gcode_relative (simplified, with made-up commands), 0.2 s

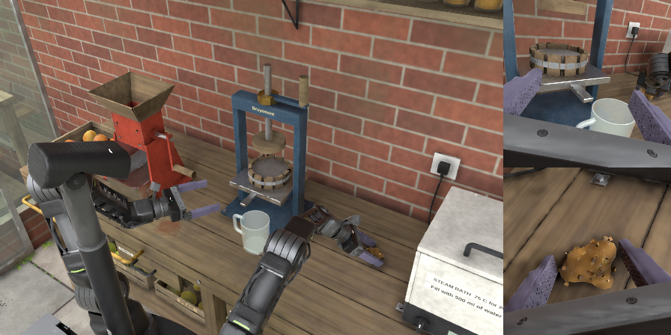R 768 -277 879, 45 -62 -64, -80 -60 1, 79. L 522 215 1082, 86 -50 -7, -51 -85 -10, 110. Camera -348 -608 2038, 65 48 -58, 57 -82 -4

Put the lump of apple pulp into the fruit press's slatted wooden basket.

T1 G91 G1 X-0.1 Y-0.4 Z2.0 A0.0 B0.0 C0.0 S76.3
T2 G91 G1 X-0.2 Y-0.4 Z2.2
